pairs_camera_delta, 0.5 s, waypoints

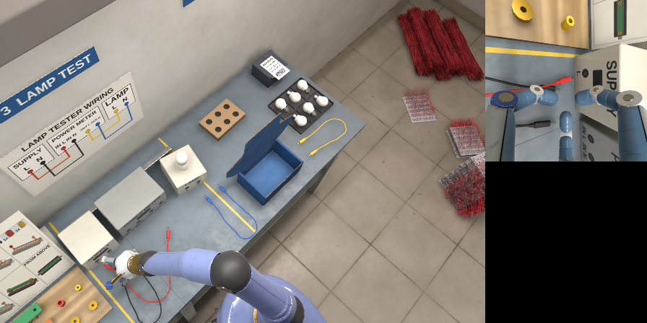R -431 353 1319, -65 22 73, -19 -97 12, 26, tips 0 -21 133, 19 11 133, -18 10 133. Base. Camera 1437, 7 -44 -90

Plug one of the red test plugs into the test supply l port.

position x=-51 y=+22 z=+57 rotation rx=-0.6 ry=+0.4 rz=+0.5 grip=+3 thumb thumb_x=+0 thumb_y=-2 thumb_z=+0 index index_x=+2 index_y=+1 index_z=+0 middle middle_x=-2 middle_y=+1 middle_z=+0 | base forward=+0 left=+0 turn_left=+0.0
